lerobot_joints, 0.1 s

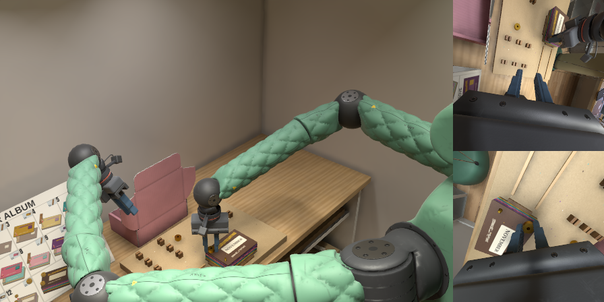R joints 94 -3 -111 85 -84 69 -66, 690 284 901, 0 -1 -100, 47 88 -1, 21. L joints 72 59 -66 79 -70 103 -46, 809 487 1049, -28 -45 -85, -86 -27 42, 26. Torso joints 715. Camera -368 818 1942, 75 -42 -51, -50 -87 -2
{"right_j1.pos": 94.4, "right_j2.pos": -2.6, "right_j3.pos": -111.4, "right_j4.pos": 85.3, "right_j5.pos": -83.8, "right_j6.pos": 69.0, "right_j7.pos": -65.9, "right_grip.pos": 19, "left_j1.pos": 72.5, "left_j2.pos": 58.7, "left_j3.pos": -66.1, "left_j4.pos": 78.6, "left_j5.pos": -69.6, "left_j6.pos": 103.1, "left_j7.pos": -45.6, "left_grip.pos": 23, "t1.pos": 715.1}

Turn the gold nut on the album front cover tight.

{"right_j1.pos": 95.5, "right_j2.pos": -2.9, "right_j3.pos": -112.7, "right_j4.pos": 85.5, "right_j5.pos": -82.7, "right_j6.pos": 67.3, "right_j7.pos": -39.5, "right_grip.pos": 0, "left_j1.pos": 72.5, "left_j2.pos": 58.7, "left_j3.pos": -66.0, "left_j4.pos": 78.5, "left_j5.pos": -69.5, "left_j6.pos": 103.1, "left_j7.pos": -45.6, "left_grip.pos": 23, "t1.pos": 714.7}
